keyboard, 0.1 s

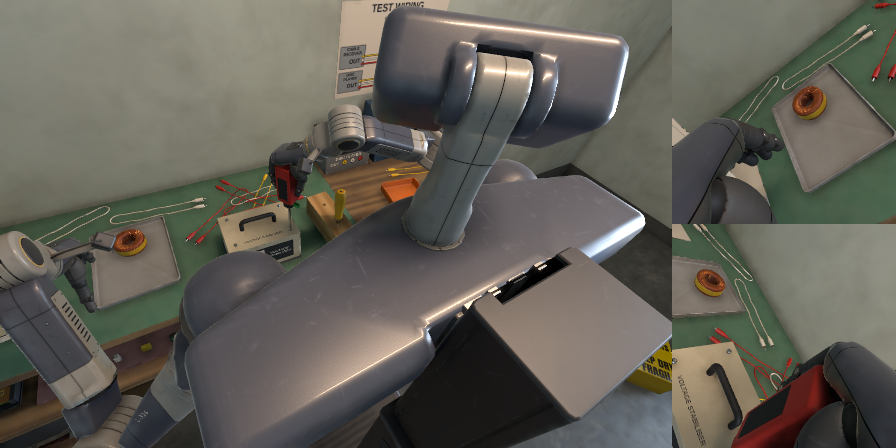R -81 524 600, -9 99 6, -89 -11 44, 36, tips 16 13 124, 21 64 127, 4 64 127, -12 55 122, -28 56 109. L -431 571 345, 0 100 0, 49 0 -87, 96, tips 15 12 123, 21 -106 124, 4 -106 125, -12 -107 122, -28 -105 102. Base. Camera 789, 6 73 68, 100 -8 0

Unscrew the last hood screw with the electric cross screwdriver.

R> f3 x15
